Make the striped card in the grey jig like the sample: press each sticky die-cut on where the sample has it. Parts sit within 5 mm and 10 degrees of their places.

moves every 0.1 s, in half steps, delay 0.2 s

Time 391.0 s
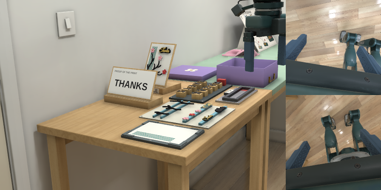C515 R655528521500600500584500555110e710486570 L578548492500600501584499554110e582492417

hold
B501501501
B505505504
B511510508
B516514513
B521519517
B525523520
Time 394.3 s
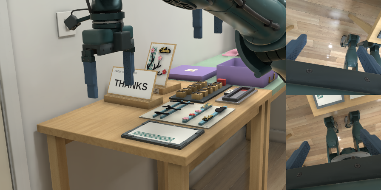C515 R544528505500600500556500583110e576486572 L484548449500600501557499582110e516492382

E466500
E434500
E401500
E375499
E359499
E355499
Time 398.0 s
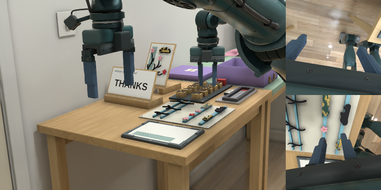C515 R553580572500600500596500471032e620514605 L484548449500600501557499582110e516492381

R509542554500536500500e521514503
R506530540502526501500e511504500
R505518524502516501500
R501508512500508500500
hold
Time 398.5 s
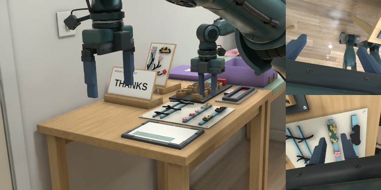C515 R555590584500600500585500447032e626518606 L484548449500600501557499582110e516492381

hold
hold
hold
R498514495
R498528490
R499534493500502500500
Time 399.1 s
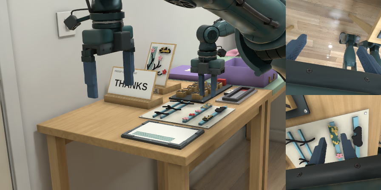C515 R555591585500600500584500446032e625518606 L484548449500600501557499582110e516492381

R500532496
R501528498
R498520499
R498512499
R500504500
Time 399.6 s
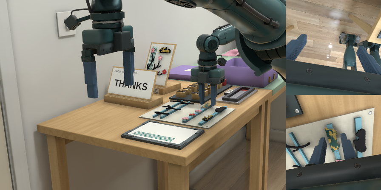C515 R555599583500600500583500445032e623522606 L484548449500600501557499582110e516492381

hold
R500500500500500500468
hold
hold
hold
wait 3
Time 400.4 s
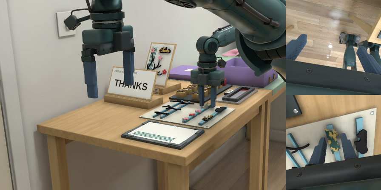C515 R555600583500600500583500445025e623522606 L484548449500600501557499582110e516492381

hold
R500498500
R500486500
R501476498
R496474489
R488476473
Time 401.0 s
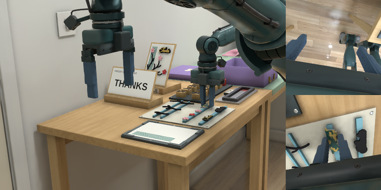C515 R555598583500600500584500445020e624521606 L484548449500600501557499582110e516492381

R477478448
R469482427e445488491 Le502500501
R463486411e428488486
R461488406e423494481
R461492406e421498476
